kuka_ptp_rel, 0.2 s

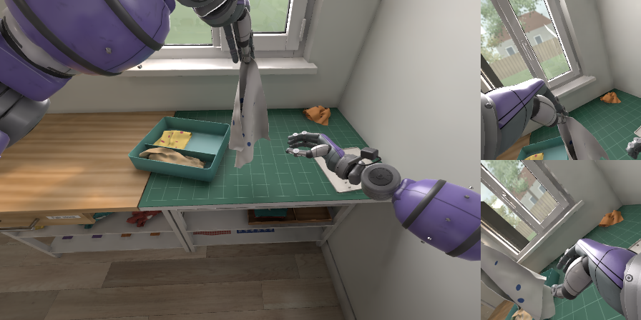R joints 62 58 -56 101 120 -1 25, 578 -132 172, 24 95 -20, 97 -25 1, 34, tips 15 22 124, 21 71 126, 4 71 125, -13 72 121. L joints 118 28 -66 103 47 -83 72, 599 3 398, 33 -24 -91, -94 -1 -34, 0, tips 13 -43 124, 22 -49 125, 3 -50 125, -13 -47 122. Torso joints 430. Base. Head 2 45. Camera 168 3 515, 71 3 -71, 4 -100 0

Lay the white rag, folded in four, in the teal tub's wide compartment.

R: PTP_REL {A1 11.32, A2 2.43, A3 -17.33, A4 4.90, A5 9.53, A6 15.24, A7 -3.90}
R: GRIP(34.0)
L: PTP_REL {A1 0.03, A2 -0.02, A3 0.00, A4 0.05, A5 -0.01, A6 -0.06, A7 0.04}
